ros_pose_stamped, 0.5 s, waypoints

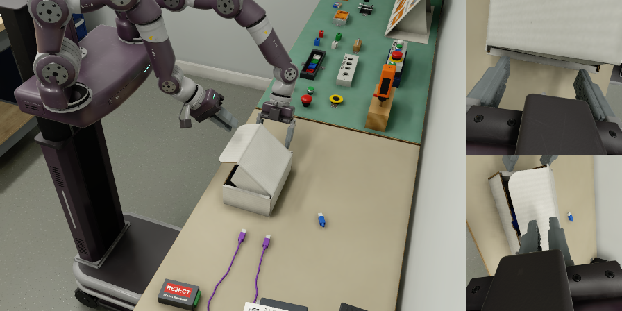R 451 3 208, 67 26 -69, 72 -1 70, 15. L 547 116 82, -1 -45 -90, -100 0 0, 90. Base. Camera 855 -1011 1059, -27 70 -66, 93 36 0
right_pose: {position: {x: 0.4510, y: 0.0035, z: 0.2075}, orientation: {x: 0.618, y: 0.681, z: 0.351, w: 0.176}}
right_gripper: {position: 0.0154}
left_pose: {position: {x: 0.5470, y: 0.1159, z: 0.0823}, orientation: {x: 0.688, y: -0.689, z: 0.160, w: 0.164}}
left_gripper: {position: 0.0895}
base: {forward: 0.0000, left: 0.0000, turn_left: 0.000}

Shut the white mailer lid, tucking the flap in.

right_pose: {position: {x: 0.4295, y: 0.0037, z: 0.1375}, orientation: {x: 0.639, y: 0.674, z: 0.309, w: 0.204}}
right_gripper: {position: 0.0004}
left_pose: {position: {x: 0.5470, y: 0.1159, z: 0.0763}, orientation: {x: 0.689, y: -0.690, z: 0.158, w: 0.158}}
base: {forward: -0.0004, left: 0.0000, turn_left: 0.000}
